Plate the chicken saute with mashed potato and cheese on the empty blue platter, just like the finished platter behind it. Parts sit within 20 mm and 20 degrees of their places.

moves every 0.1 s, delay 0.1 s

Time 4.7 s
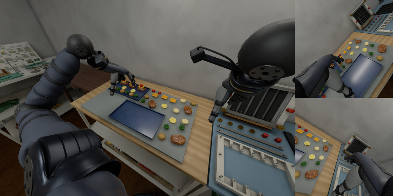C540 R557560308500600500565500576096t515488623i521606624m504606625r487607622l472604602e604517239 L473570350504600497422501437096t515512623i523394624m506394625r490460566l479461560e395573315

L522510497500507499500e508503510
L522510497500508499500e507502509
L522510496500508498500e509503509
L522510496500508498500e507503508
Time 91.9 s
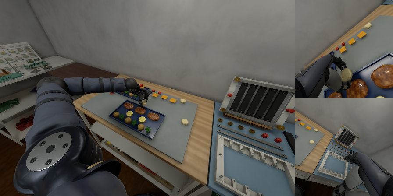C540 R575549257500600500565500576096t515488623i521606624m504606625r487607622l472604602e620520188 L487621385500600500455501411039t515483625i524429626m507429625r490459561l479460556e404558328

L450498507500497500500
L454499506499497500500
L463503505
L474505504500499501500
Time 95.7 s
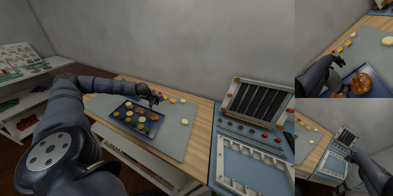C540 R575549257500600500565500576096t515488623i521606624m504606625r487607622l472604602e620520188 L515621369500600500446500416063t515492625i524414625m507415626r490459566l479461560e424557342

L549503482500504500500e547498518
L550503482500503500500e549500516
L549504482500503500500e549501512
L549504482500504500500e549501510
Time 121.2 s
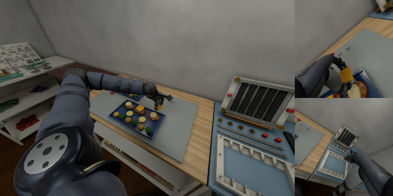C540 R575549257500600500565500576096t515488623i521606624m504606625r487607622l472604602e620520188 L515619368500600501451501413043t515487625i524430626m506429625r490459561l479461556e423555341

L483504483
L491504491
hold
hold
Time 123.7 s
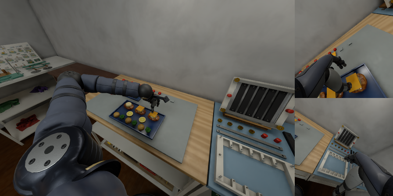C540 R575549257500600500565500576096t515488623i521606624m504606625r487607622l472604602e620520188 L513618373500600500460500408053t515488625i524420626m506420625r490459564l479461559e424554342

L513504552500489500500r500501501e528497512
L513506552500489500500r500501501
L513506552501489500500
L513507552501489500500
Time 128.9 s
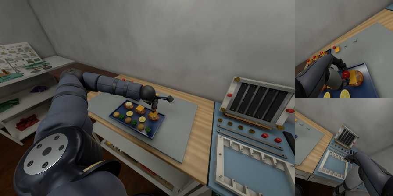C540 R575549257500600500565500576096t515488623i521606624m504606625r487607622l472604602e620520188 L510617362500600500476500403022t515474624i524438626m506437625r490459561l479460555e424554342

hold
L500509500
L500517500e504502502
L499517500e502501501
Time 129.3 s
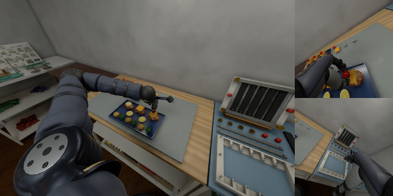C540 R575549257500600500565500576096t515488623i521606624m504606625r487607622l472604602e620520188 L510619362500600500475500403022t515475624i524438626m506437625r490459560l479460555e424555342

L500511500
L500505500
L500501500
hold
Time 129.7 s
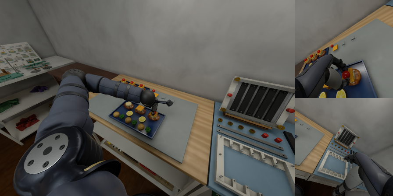C540 R575549257500600500565500576096t515488623i521606624m504606625r487607622l472604602e620520188 L510623362500600500475500403022t515475624i524438626m506437625r490459560l479460555e425555343

hold
L500501500500502500500t501495499i500503499
L500501500500503500500t500498500i500501500m500501500
Lt500501500i500499500m500499500
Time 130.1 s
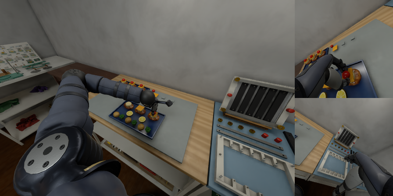C540 R575549257500600500565500576096t515488623i521606624m504606625r487607622l472604602e620520188 L510623362500600500473500404022t515475625i524438626m506437625r490459560l479460555e424555342

L500500500t500502500i500498500m500498500
L500498500t500503500i500496500m500496500
L500495500t500504500i500495500m500495500
L500489501t500510500i500485500m500488500r500500502l500500502
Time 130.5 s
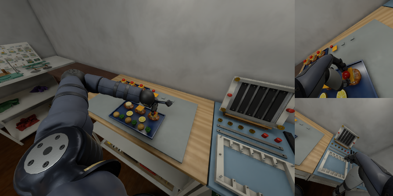C540 R575549257500600500565500576096t515488623i521606624m504606625r487607622l472604602e620520188 L510622362500600500473500404030t515478625i524435626m506433625r490459560l479460555e424555342

L500484503t500517500i500479500m500481500r500501503
L502481512500502500500t500513500i500482500m500483500
L503482524500503500500i500491499r500500502l500500502
L504491537500504500500r500500502
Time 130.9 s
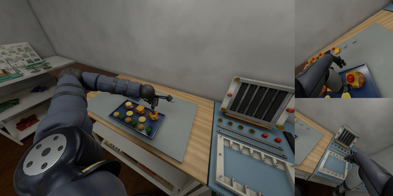C540 R575549257500600500565500576096t515488623i521606624m504606625r487607622l472604602e620520188 L511615368500600500471500404065t515494625i524413626m506414625r491460563l478460557e423553342

L505500545500505500500l500500502
L505507548501505500500r500500502e511499505
L505511547501505500500l501501501e513499506
L505512546500505500500e516500507
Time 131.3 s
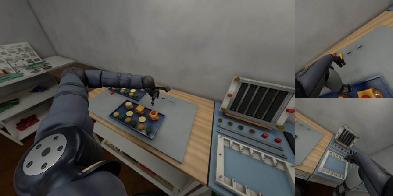C540 R575549257500600500565500576096t515488623i521606624m504606625r487607622l472604602e620520188 L512617387500600500464500407066t515494625i524413625m506413625r491460566l478461559e426553343

L505512546500505500500
L505512547501505499500
L505512547501506499500
L505511545501505500500
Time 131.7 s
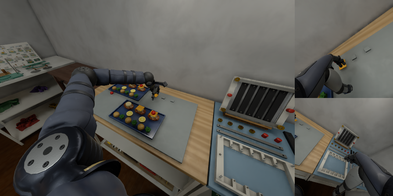C540 R575549257500600500565500576096t515488623i521606624m504606625r487607622l472604602e620520188 L514622407500600500456500410066t515494625i524413625m506413625r491460566l479461559e435554347

L505509542501505500500
L505506535501504500500
L503504526501503500500
L502503514
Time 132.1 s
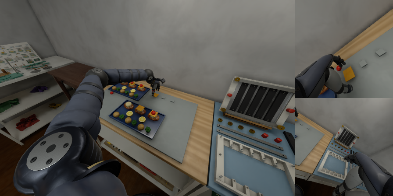C540 R575549257500600500565500576096t515488623i521606624m504606625r487607622l472604602e620520188 L516625422500600500451500413066t515494625i524413625m506413625r491460566l479461559e445558349

hold
hold
hold
hold
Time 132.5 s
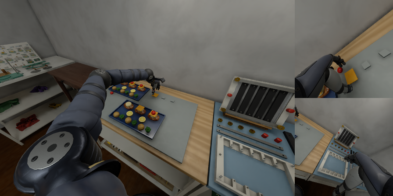C540 R575549257500600500565500576096t515488623i521606624m504606625r487607622l472604602e620520188 L516625424500600501451500413066t515494625i524413625m506413625r491460566l479461559e446558350

L500507500t500497500i500505500m500504500
L500515500t500496500i500506500m500505500e503503500
L500519500499500500500i500506500m500505500e505504500
L500517500t500497500i500505500m500505500
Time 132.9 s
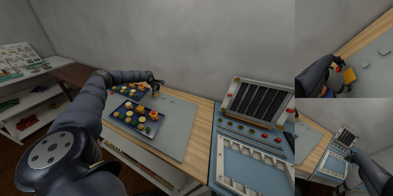C540 R575549257500600500565500576096t515488623i521606624m504606625r487607622l472604602e620520188 L516630424500600500451500413058t515491625i524419625m506417625r491460566l479461559e448559350

L500513500t500496500i500505500m500505500
L501509499i500505500m500505500
L500504500t500496500i500505500m500505500
Lt500496500i500505500m500505500
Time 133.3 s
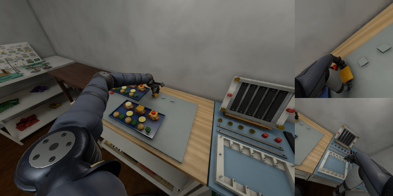C540 R575549257500600500565500576096t515488623i521606624m504606625r487607622l472604602e620520188 L516634423500600500451500413048t515487625i524425625m506424625r491460566l479461559e449561350

Lt500496500i500504500m500505500
Lt500500499i500501500m500505500
Lt500498500m500501500
Lt500494499i500502499m500501499r499500498l500500499
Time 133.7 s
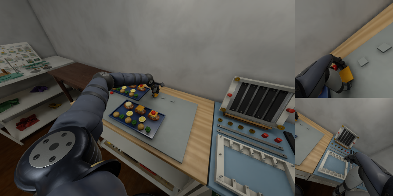C540 R575549257500600500565500576096t515488623i521606624m504606625r487607622l472604602e620520188 L516634424500600500451500413044t515487624i524427625m506428626r491460566l479461559e449561350

Li500502500r499500497l500500498
Lm500502499l500500498
L500499500i499503500r500500497l500500498
L500493499r500499498l500499498
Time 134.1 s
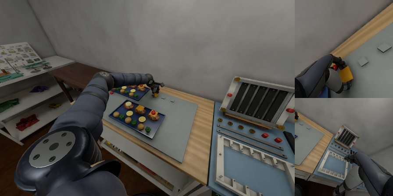C540 R575549257500600500565500576096t515488623i521606624m504606625r487607622l472604602e620520188 L516634424500600500451500413043t515485624i524427625m506427625r490460563l479461557e449561350

L498486498r500499498
L491479493
L481477487
L470479481
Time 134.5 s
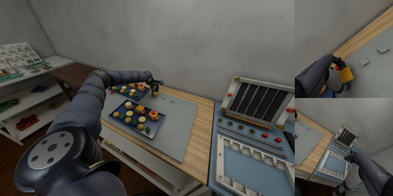C540 R575549257500600500565500576096t515488623i521606624m504606625r487607622l472604602e620520188 L512626421500600500451500413043t515485624i523427625m506427625r490459561l478460556e441557348

L463484475
L460489472e451492480
L459492472
L459494472
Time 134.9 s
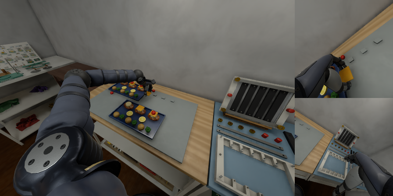C540 R575549257500600500565500576096t515488623i521606624m504606625r487607622l472604602e620520188 L496621410500600500451500413043t515485624i523427625m506427625r490459561l478460556e421555341

L458495472
L458495471
L458495472
L461496473
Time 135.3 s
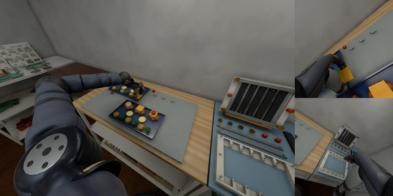C540 R575549257500600500565500576096t515488623i521606624m504606625r487607622l472604602e620520188 L478619397500600500451500413043t515485624i523427625m506427625r490459561l478460556e403557327

L464497475
L471501480
L479504486
L489504492
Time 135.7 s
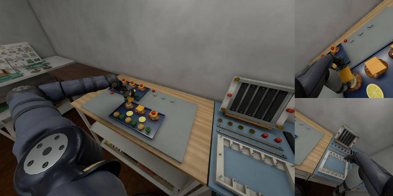C540 R575549257500600500565500576096t515488623i521606624m504606625r487607622l472604602e620520188 L466619389500600500451500413043t515485624i523427625m506427625r490459561l478460556e393559316

hold
hold
hold
L500508500
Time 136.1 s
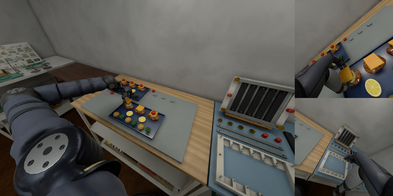C540 R575549257500600500565500576096t515488623i521606624m504606625r487607622l472604602e620520188 L465620388500600500451500413043t515485624i523427625m506427625r490459561l478460556e392560314

L500517501500499500500
L500517501
L500511500
hold
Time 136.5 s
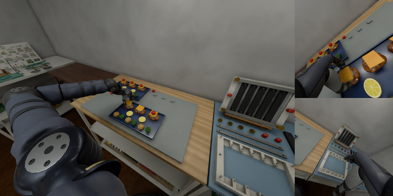C540 R575549257500600500565500576096t515488623i521606624m504606625r487607622l472604602e620520188 L465626388500600500452500413043t515485624i523427625m506427625r490459561l478460556e393559315

hold
hold
L500500500
Lt500497500i500502500m500502500
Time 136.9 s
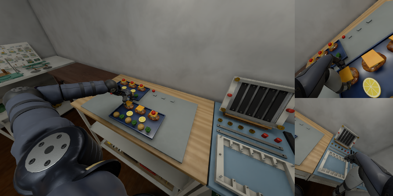C540 R575549257500600500565500576096t515488623i521606624m504606625r487607622l472604602e620520188 L465626388500600500452500413043t515485624i523427625m506427625r490459561l478460556e393559316

L500500500500499500500t500499500i500501500m500501500
L500500500500498500500t500501500i500499500m500499500
L500500500500498500500t500502500i500498500m500498500
L500499500t500503500i500496500m500496500
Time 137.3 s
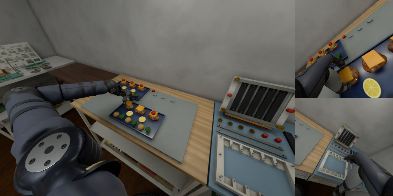C540 R575549257500600500565500576096t515488623i521606624m504606625r487607622l472604602e620520188 L464626388500600500453500412046t515486624i524426626m506426625r490459561l478460556e393559316

L500497500t500504500i500495500m500495500
L500494500t500502500i500494500m500494500r500500502l500500502
L501489501t500499500r500501503l500501502e500504498
L504484504r500501503l501501503
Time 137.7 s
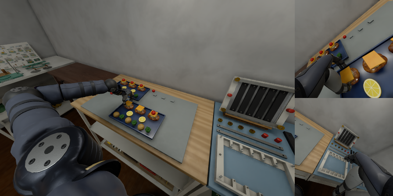C540 R575549257500600500565500576096t515488623i521606624m504606625r487607622l472604602e620520188 L465623388500600500454500411055t515489624i524420626m506419625r490460563l478460557e393560315

L513483514500498500500r500500502l500500502
L523487524500495500500r500500502l500500502
L532493533500494500500
L536500538500493500500
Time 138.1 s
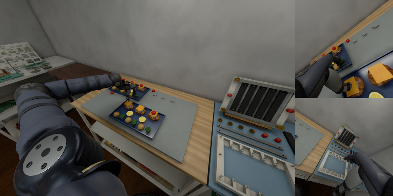C540 R575549257500600500565500576096t515488623i521606624m504606625r487607622l472604602e620520188 L473618398500600500459500409054t515488624i524419626m506419625r490460566l478461560e401558325

L537505539500493500500l501500500
L537506539501493500500
L537506539501493500500e550494531
L537506540501493500500e553494528
